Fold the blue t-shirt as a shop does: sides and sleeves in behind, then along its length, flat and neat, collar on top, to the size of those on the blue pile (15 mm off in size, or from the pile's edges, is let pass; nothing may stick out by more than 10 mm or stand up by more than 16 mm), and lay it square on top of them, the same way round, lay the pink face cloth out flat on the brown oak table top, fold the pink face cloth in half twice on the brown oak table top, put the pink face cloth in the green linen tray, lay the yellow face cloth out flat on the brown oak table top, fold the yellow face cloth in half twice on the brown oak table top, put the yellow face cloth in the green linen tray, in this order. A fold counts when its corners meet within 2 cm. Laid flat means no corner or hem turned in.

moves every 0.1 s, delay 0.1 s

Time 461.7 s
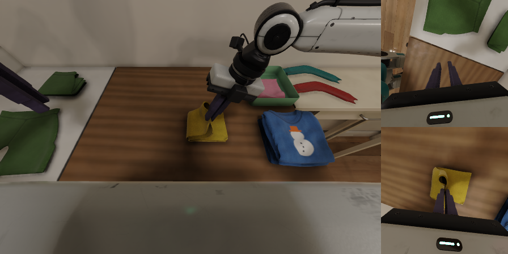C559 R517588314469595500595531500004e609519288 L405563306500600504451496587022e366521245 E500558

R512511500500500505500
R512510500500500504500
R512510500500500504500
R512509500500500503500
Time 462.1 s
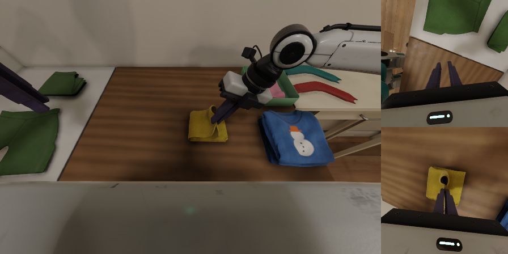C559 R524594314461592500592539500005e618525281 L405563306500600504451496587022e366521245 E500558

R511509500
R510508500
R509507500
R506504500
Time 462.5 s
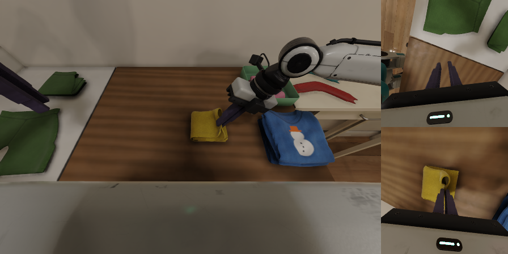C559 R528597314459591500591541500005e621527278 L405563306500600504451496587022e366521245 E500558

hold
R500500500
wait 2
R501500500500500501500
R502501499500500503500
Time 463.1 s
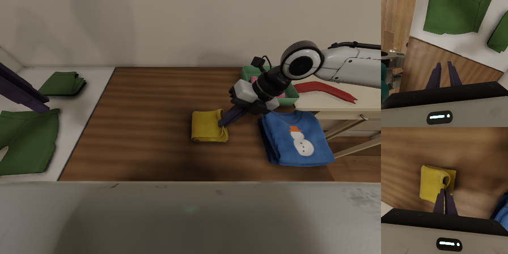C559 R530598314460591500591540500005e622528277 L405563306500600504451496587022e366521245 E500558

R503501499500500504500
R503500499500500503500
R503501499500500503500
R502501499500500503510
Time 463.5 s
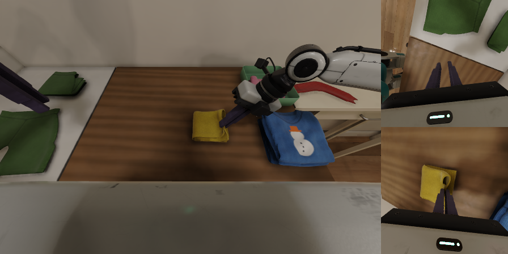C559 R531598313456590500590544500005e624529274 L405563306500600504451496587022e366521245 E500558

R501500499500500502504
R501499500500500501509
hold
hold
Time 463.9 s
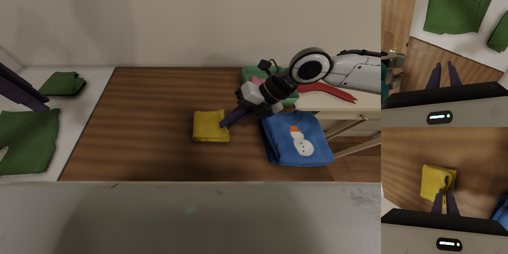C559 R531598313453588500588547500015e626530272 L405563306500600504451496587022e366521245 E500558

hold
hold
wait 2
R503498500500500498500
R507497500500500497500
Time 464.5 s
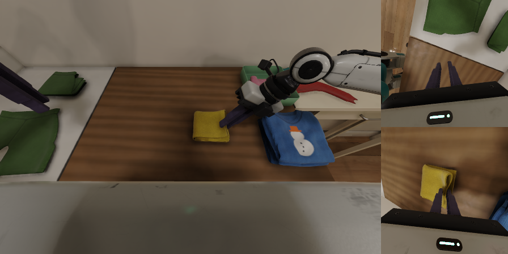C559 R532598313453588500588547500014e626530272 L405563306500600504451496587022e366521245 E500558

R508496500500500497500
R508496500499500497500
R508496500500500497500
R508495500500500497500
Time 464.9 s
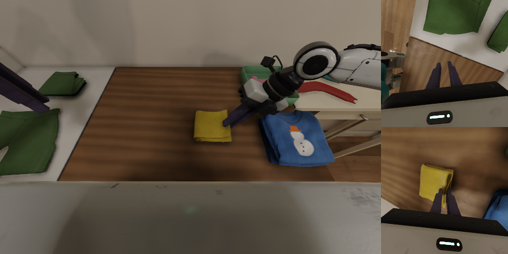C559 R535597313457590500590543499014e626529272 L405563306500600504451496587022e366521245 E500558

R506490500500500496500
R503484500500500496503e496489504
R501481500500500495500e496487505
R501482499500500496500e495489505
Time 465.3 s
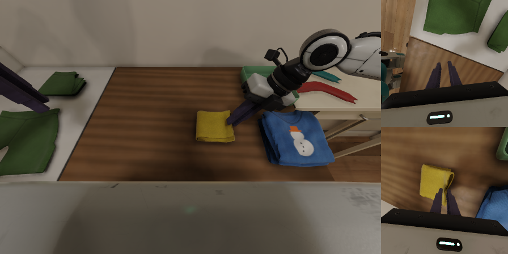C559 R537592313462592500592538500014e626526272 L405563306500600504451496587022e366521245 E500558

R501490500500500498500e496492503
R500497500e497496502
Re500500500
R500500500
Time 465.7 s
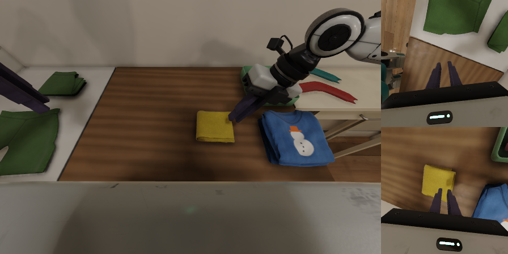C559 R538587313466594501594534500017e624522273 L405563306500600504451496587022e366521245 E500558

hold
hold
R501505501500500497504
R502510501500500494509
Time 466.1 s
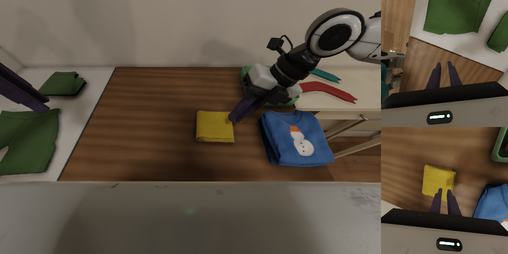C559 R538588313466594501594534500017e624522273 L405563306500600504451496587022e366521245 E500558

R502512501500500494500
R502513501500500494514
R503512501500500494500
R502511501500500494500
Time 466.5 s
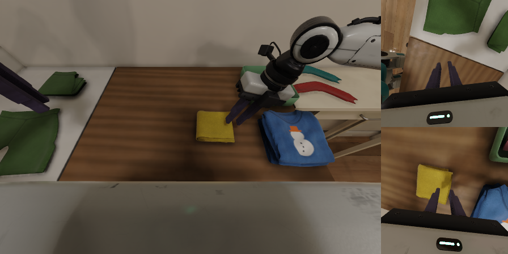C559 R539594314476597500597524500031e621522278 L405563306500600504451496587022e366521245 E500558

R501511500500500496500
R500510499
R500509500500500499500
R500509500
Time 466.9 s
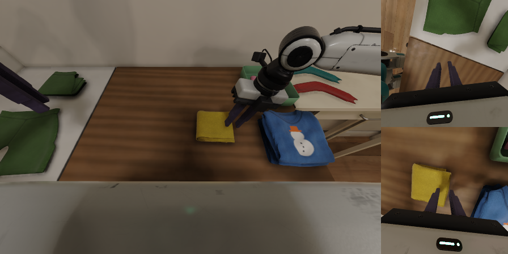C559 R539598314480598500598520500031e619523280 L405563306500600504451496587022e366521245 E500558

R500509500
R500509500
hold
R500502500500500499500
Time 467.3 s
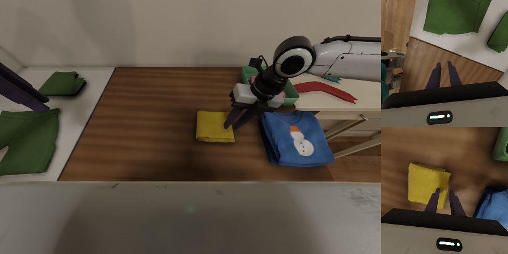C559 R539601314480598500598520500031e619524280 L405563306500600504451496587022e366521245 E500558

hold
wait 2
R500501500
R500502500
hold
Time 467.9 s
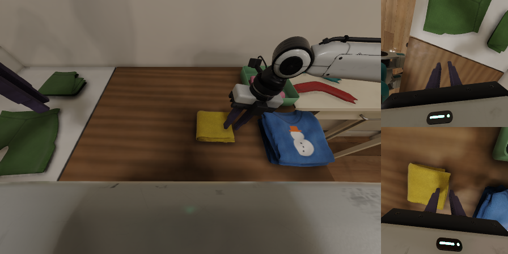C559 R539602314481598500598519500031e618524281 L405563306500600504451496587022e366521245 E500558

R500502500
hold
R500502500
hold
R500502500
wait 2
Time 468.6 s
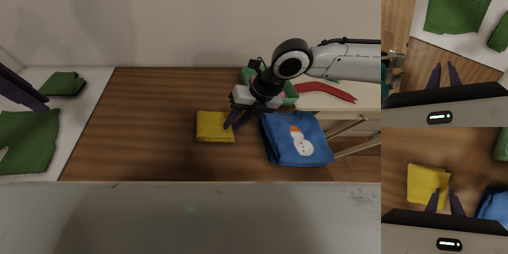C559 R539602314481598500598519500031e618525281 L405563306500600504451496587022e366521245 E500558

R499502500500500500494
hold
R498501500500500500488
R497501500
R497502500499500499488
R497502499
R498502499500500500493
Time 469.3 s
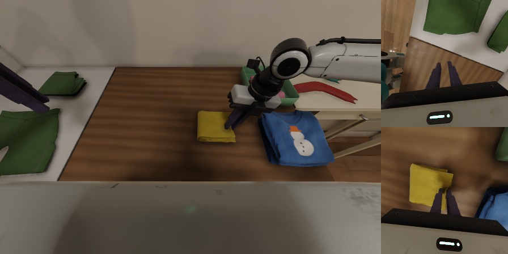C559 R538602314481598500598519500013e618525282 L405563306500600504451496587022e366521245 E500558

R497502500500500500494
R498503500
R497503500
R497502500
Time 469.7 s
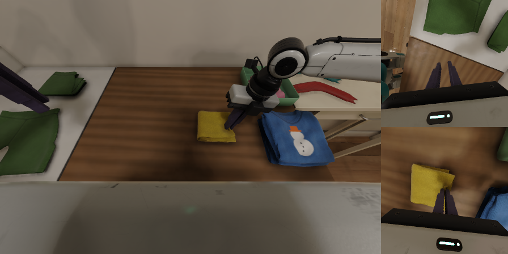C559 R537602314481598500598519500005e617525283 L405563306500600504451496587022e366521245 E500558

hold
hold
hold
hold
R499503499
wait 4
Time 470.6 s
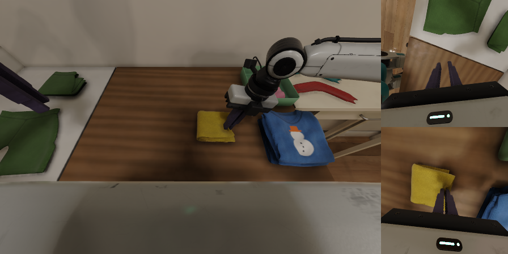C559 R536602314481598500598519500005e616525283 L405563306500600504451496587022e366521245 E500558

hold
R500502500
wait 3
R499502500
R498498500
R496494499
R495492500
R495491500
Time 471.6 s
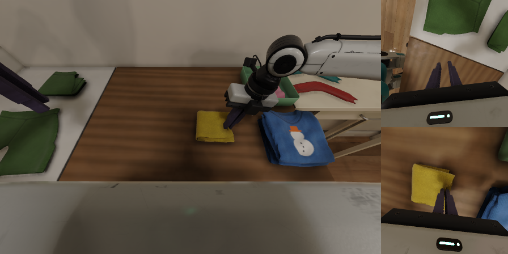C559 R535600313481598500598519500005e615524284 L405563306500600504451496587022e366521245 E500558

R495490500
R495491500
R497494501500500500495
hold
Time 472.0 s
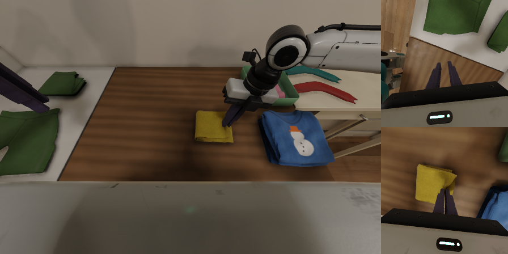C559 R533597314481598500598519499004e614522284 L405563306500600504451496587022e366521245 E500558

hold
hold
hold
hold
hold
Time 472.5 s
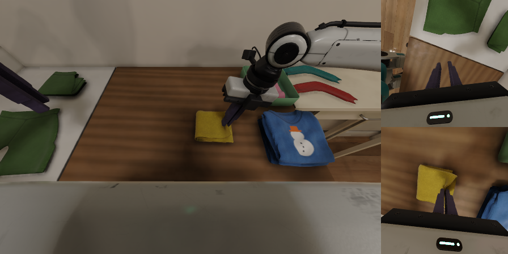C559 R533596314481598500598519500004e614522284 L405563306500600504451496587022e366521245 E500558

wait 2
R502502499
R503503499500500499500
R503504500
R503504500500500499531
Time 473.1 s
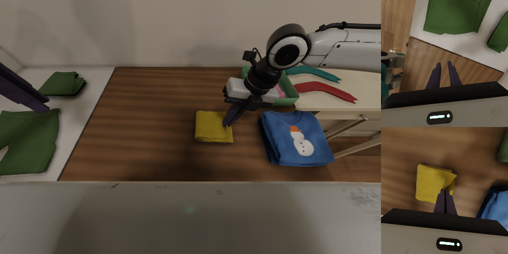C559 R534597313482598500598518500003e614523284 L405563306500600504451496587022e366521245 E500558

hold
hold
hold
hold
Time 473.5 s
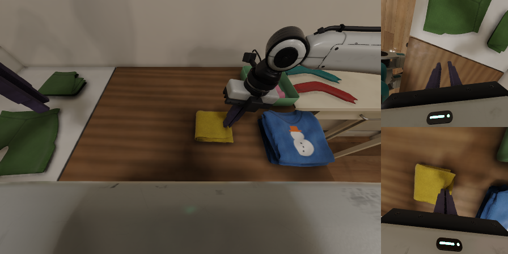C559 R534598313482598500598518499003e615523284 L405563306500600504451496587022e366521245 E500558

hold
hold
hold
R505500498501500503500
R510500496501500506500
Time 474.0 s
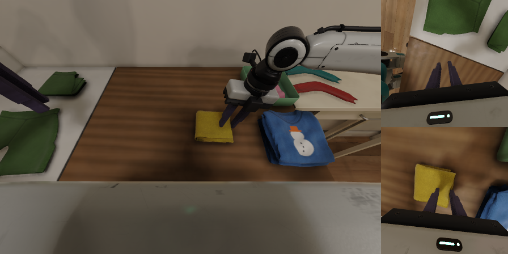C559 R534598313482598500598518500034e616523282 L405563306500600504451496587022e366521245 E500558

R512500495500500507500
R510500495499500506500
R505503497500500504500
R500505499500500503500
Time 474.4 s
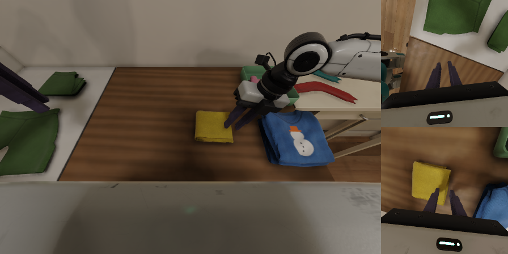C559 R539598312473596500596527500034e622525276 L405563306500600504451496587022e366521245 E500558

R498507499500500503500
R497507499500500503500
R498506499500500503500
R498506499
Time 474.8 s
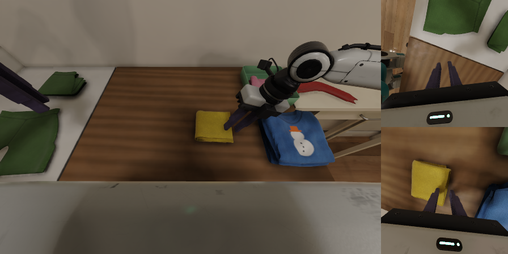C559 R538600311469595500595531500034e624528274 L405563306500600504451496587022e366521245 E500558

R498504499500500501500
hold
hold
R500496500500500500512
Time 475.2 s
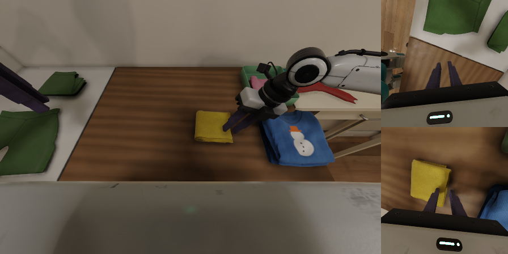C559 R538602311467594500594533500034e625529273 L405563306500600504451496587022e366521245 E500558

R500493500
R499495500500500499500
R498498500500500498500
R498500500500500497500
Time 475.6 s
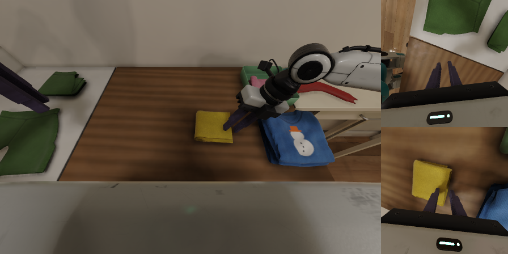C559 R537600311467595500595533500034e624528274 L405563306500600504451496587022e366521245 E500558

R498501500500500497500
R499502500500500497500
R499503500500500497500
R499503500500500498500
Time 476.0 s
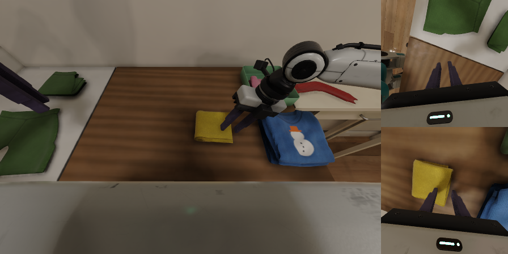C559 R537600311472596500596528500046e622527276 L405563306500600504451496587022e366521245 E500558

R499503501500500498500
R499503500500500497500
R499503500500500497500e496495505
hold
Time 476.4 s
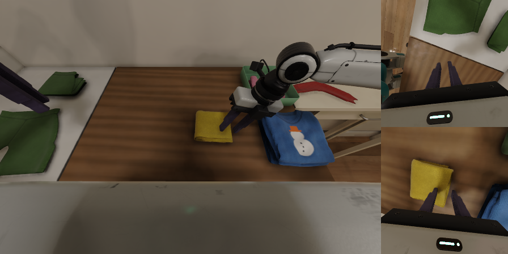C559 R536602311475597500597525500046e620527279 L405563306500600504451496587022e366521245 E500558

hold
hold
R500502500500500498500
R500502500500500496500
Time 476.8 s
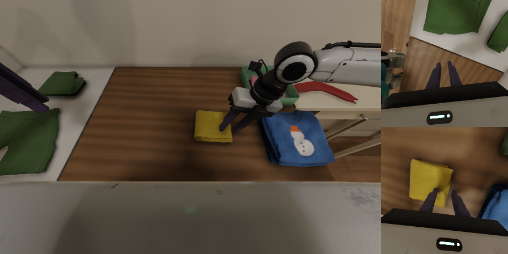C559 R536602311476597500597524500046e620525279 L405563306500600504451496587022e366521245 E500558

R500502500500500496500
R500502500500500496500
R500502500
hold
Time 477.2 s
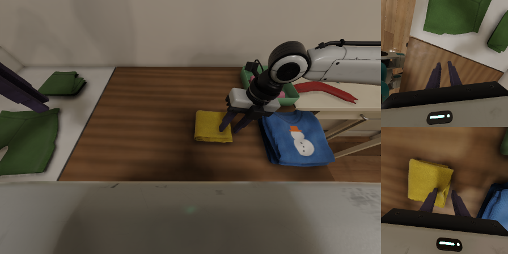C559 R536602311482598501598518500046e617524282 L405563306500600504451496587022e366521245 E500558

hold
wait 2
R500502500500500502496
R500502500500500503492
R499502500500500503500
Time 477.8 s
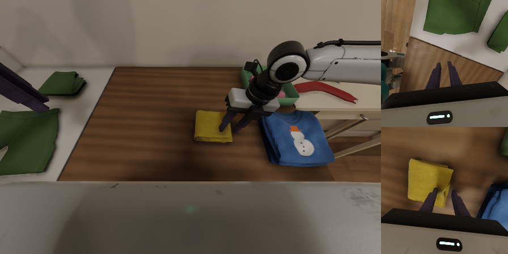C559 R536602311481598501598519500046e617525282 L405563306500600504451496587022e366521245 E500558

R498502500500500502488
R497502500500500502500
R498502500499500502493
R498502499499500503500
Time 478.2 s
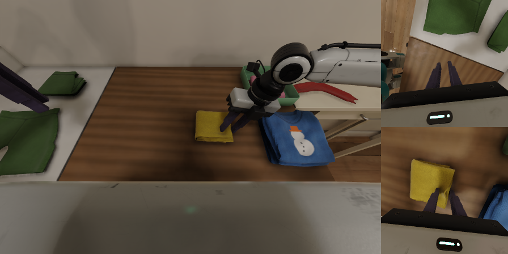C559 R535602311476597501597524500028e619526280 L405563306500600504451496587022e366521245 E500558

R499502500500500503497
R498502500500500503500
R498502499500500503500
R498502500500500503500
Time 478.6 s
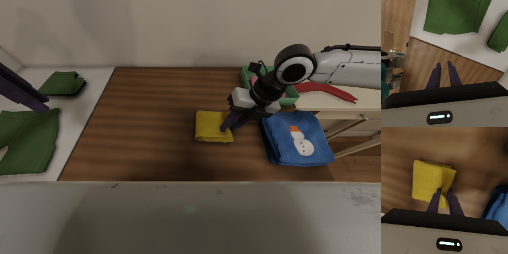C559 R534602311472596500596528500024e621527278 L405563306500600504451496587022e366521245 E500558

R498502500500500503500
hold
hold
R499501499500500496496
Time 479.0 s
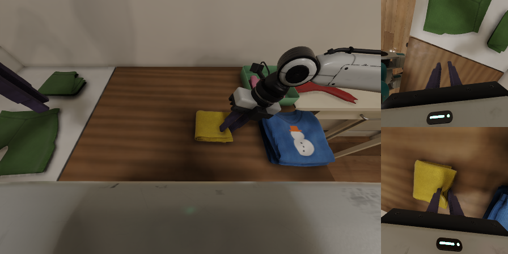C559 R534602311469595500595531500024e621528277 L405563306500600504451496587022e366521245 E500558

R499501499500500492490
R499500500499500488490
R500500500499500486500
R499500500500500485500
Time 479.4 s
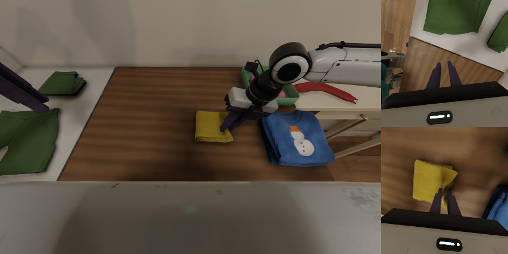C559 R533602311479598500598521499016e617525283 L405563306500600504451496587022e366521245 E500558

R499500500501500484496
R499501500500500485500e466486522
R498501500500500488490
R498501500500500492495
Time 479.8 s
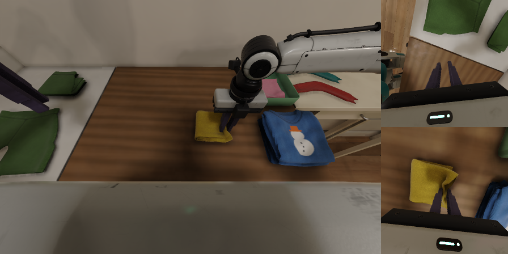C559 R533601311501600500600499499014e604520292 L405563306500600504451496587022e366521245 E500558

R499502500500500496497
R498503500
R498503500
R498502500500500500497
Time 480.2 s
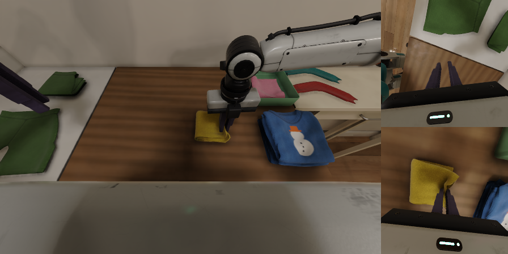C559 R532601311508600500600492499009e598518295 L405563306500600504451496587022e366521245 E500558

hold
hold
hold
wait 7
R498500500500500503500
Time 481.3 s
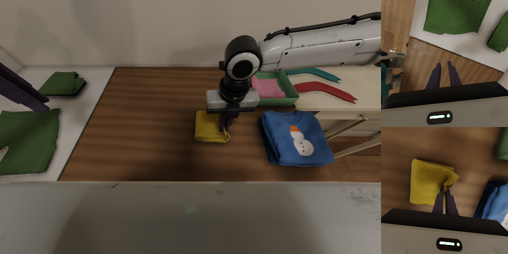C559 R532601311509600500600491499007e598518296 L405563306500600504451496587022e366521245 E500558

R498496500500500506500
R498494500499500509500
R497493500499500510500
R497492500500500510500
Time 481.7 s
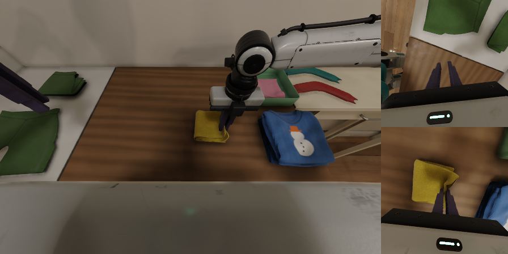C559 R531599311499600500600501499007e602519293 L405563306500600504451496587022e366521245 E500558

R497492500500499510500
R496493500500500510500
R496493499500500509500
R496493500500500508500
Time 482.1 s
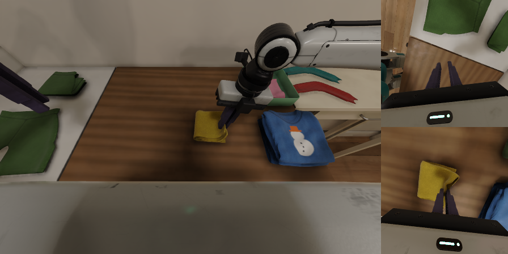C559 R529595311483598500598517500007e612521287 L405563306500600504451496587022e366521245 E500558

R496494501500500507500
R497497500500500505500
hold
R500500500
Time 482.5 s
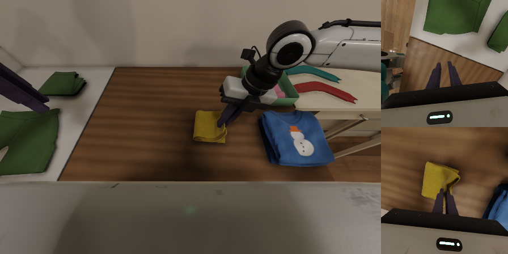C559 R528594311476597500597524499007e614523284 L405563306500600504451496587022e366521245 E500558

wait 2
R501503500500500497500
R503506500500500494500
R504508500500500493500
R504509500500500492500
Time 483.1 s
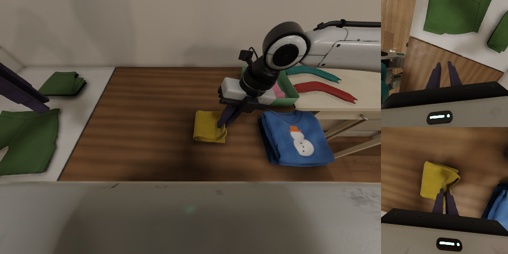C559 R529595311482598500598518499007e612522287 L405563306500600504451496587022e366521245 E500558

R504509500500500492500
R503507500500500493529
R502504500500500496500
hold
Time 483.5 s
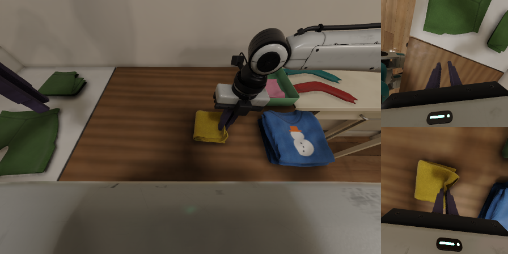C559 R530599311492600500600508499007e607521290 L405563306500600504451496587022e366521245 E500558

hold
hold
hold
hold
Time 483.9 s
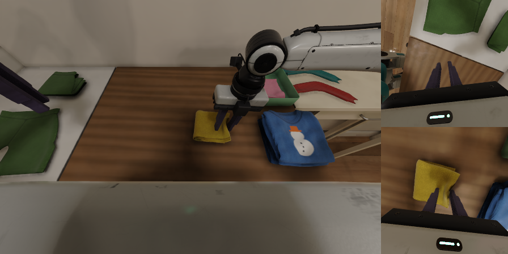C559 R530599311493600500600507500036e607521290 L405563306500600504451496587022e366521245 E500558

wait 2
R500500500500500500494
R501501500500500501488
hold
R502501500500500501486
R502501500500500501500
R502501500500500501491
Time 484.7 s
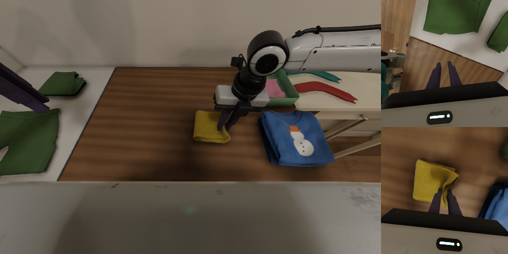C559 R531599311491600500600509500018e608522290 L405563306500600504451496587022e366521245 E500558

R501501500500500501491
R501501500
hold
hold
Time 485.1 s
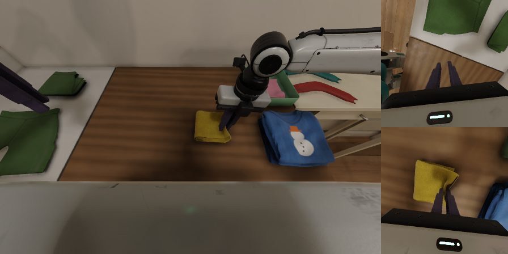C559 R532600311490599500599510500010e609522289 L405563306500600504451496587022e366521245 E500558

R500500499500500500495
R500500499500500500495
R500500500500500500495
hold
hold
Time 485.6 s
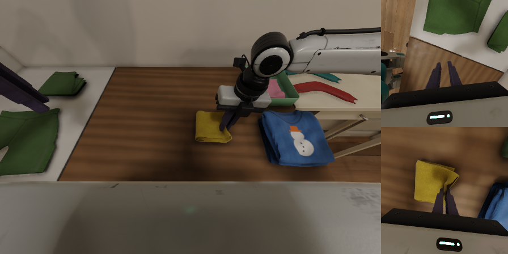C559 R532599311490599500599510500007e610522289 L405563306500600504451496587022e366521245 E500558

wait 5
R500497500500500502500e502495497
R499493500500500504500e506495494
R497491500500500505500e507500494
R496491500500500505500
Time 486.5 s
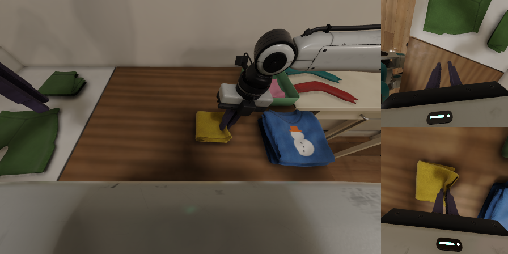C559 R531598311487599500599513499007e611521287 L405563306500600504451496587022e366521245 E500558

R495491501500500505500
R494491501500500505500
R493492500500500505500
R494493500500500504500
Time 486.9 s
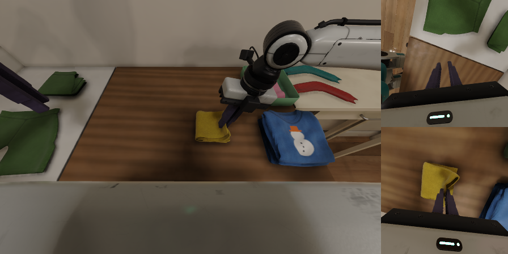C559 R529593311479598500598521499007e614521285 L405563306500600504451496587022e366521245 E500558

R497496500
R499499500500500501500
hold
hold
